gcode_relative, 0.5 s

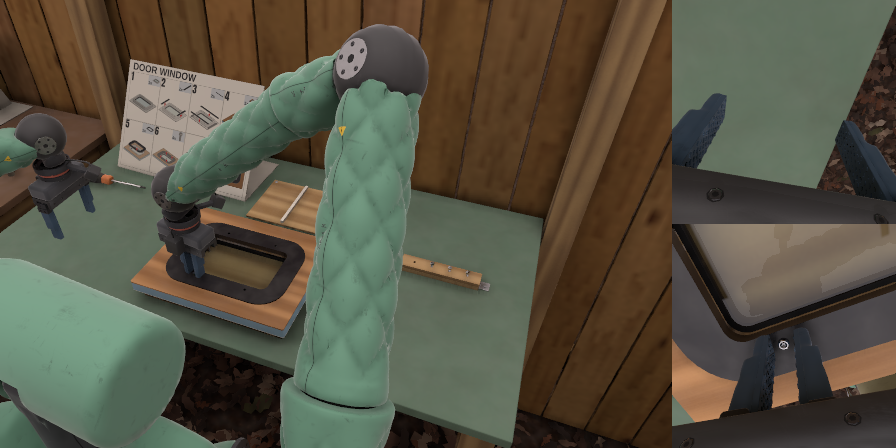R 585 109 69, 0 0 -100, -35 -94 0, 17. L 642 395 121, 0 0 -100, -98 22 0, 88. Base. Camera -175 -299 870, 76 11 -64, 14 -99 1

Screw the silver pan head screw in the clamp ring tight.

T1 G91 G1 X-0.5 Y-0.4 Z2.4 A0.0 B-0.1 C58.4 S17.0
T2 G91 G1 X-0.1 Y0.3 Z0.0
